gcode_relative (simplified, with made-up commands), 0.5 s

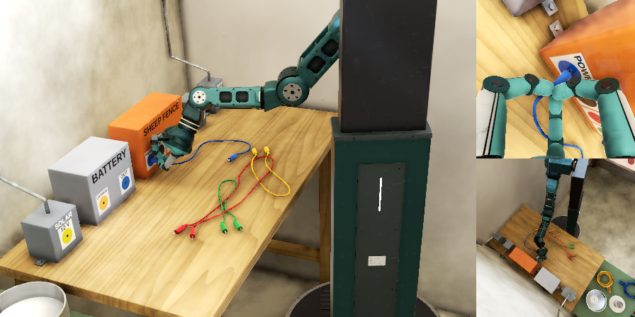R 99 614 51, 24 62 -74, 95 2 32, 1, tips 0 -11 136, 3 2 133, -10 6 137. Base. Camera -1570 235 983, 87 7 -49, 5 -100 -6

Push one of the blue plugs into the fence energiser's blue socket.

G91 G1 X1.5 Y3.8 Z0.2 A-0.2 B-0.2 C0.1 S7.5
M100 (thumb) 0.0 1.5 -1.5
M100 (index) -2.3 -1.2 -2.7
M100 (middle) 2.5 -1.5 -3.0
